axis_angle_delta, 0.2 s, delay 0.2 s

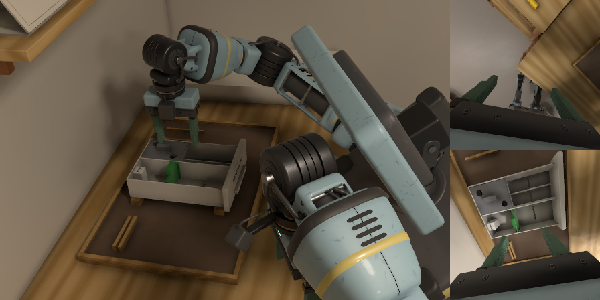R 505 -402 193, 0 0 -100, -89 46 0, 70. L 412 132 282, 0 0 -100, 0 -100 0, 110. Base. Camera 586 615 903, -14 -79 -60, -97 23 -7

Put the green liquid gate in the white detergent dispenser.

right position: -0.4 0.3 0.5; rotation: 0.40 0.85 -0.34 0.1
left position: 0.0 0.0 0.0
base: 0.0 0.0 0.0
